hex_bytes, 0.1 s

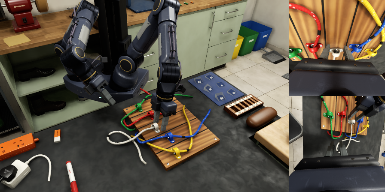R -144 582 673, 55 82 -17, 54 -50 -68, 17. L 54 662 622, -13 97 -20, 49 -11 -86, 44. Camera 1558, -1 64 77, 100 1 0

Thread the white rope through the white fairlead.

8188AB8AF7E083E874D98800800800800800800988
